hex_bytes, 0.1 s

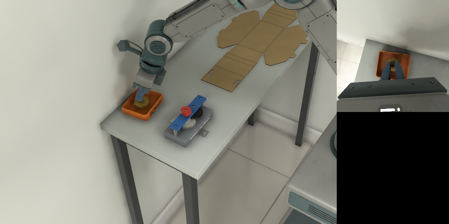R -153 913 983, -34 94 9, 27 0 96, 12. Camera 961, -6 71 70, 100 8 0

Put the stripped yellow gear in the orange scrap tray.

7F27FD829800800800FFB
